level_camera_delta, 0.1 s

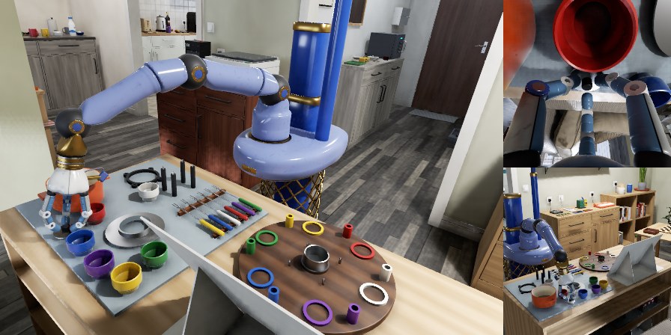R -433 495 649, -14 96 -23, 46 -14 -87, 24, tips 0 -19 146, 17 10 146, -17 10 146. Base. Camera 531, 2 44 90, 100 -6 0

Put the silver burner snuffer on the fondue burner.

R499501500500500500476t500514494i482489491m517490491 B500500500
